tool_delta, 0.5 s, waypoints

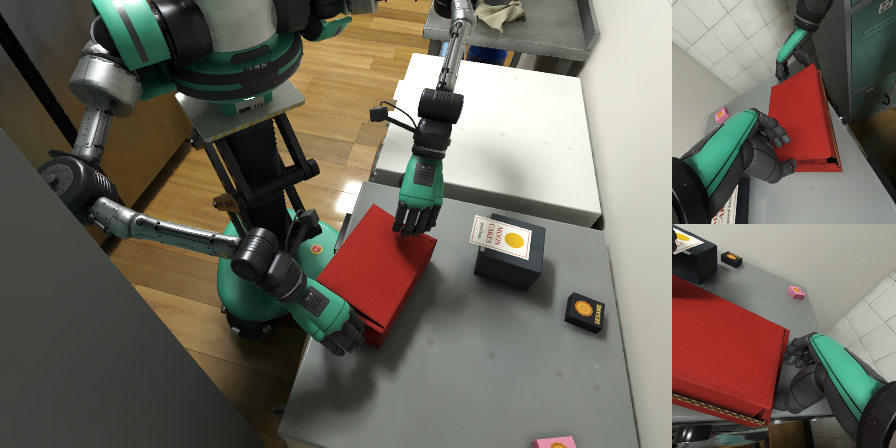R 8 670 293, 18 98 12, 79 -7 -60, 56, tips 14 11 125, 21 82 126, 4 82 125, -12 83 122, -28 84 109. L 128 604 479, -10 99 5, 17 -4 99, 26, tips 15 -27 124, 21 -67 126, 4 -67 125, -12 -68 122, -28 -70 109. Base. Camera 720, 0 79 61, 100 0 0

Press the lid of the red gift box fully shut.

R503500501500500500499t501500500i500500499m500500500r500500500l500500500 L500502500500500500501t500500500i501500499m500501500l500500500 B500500500
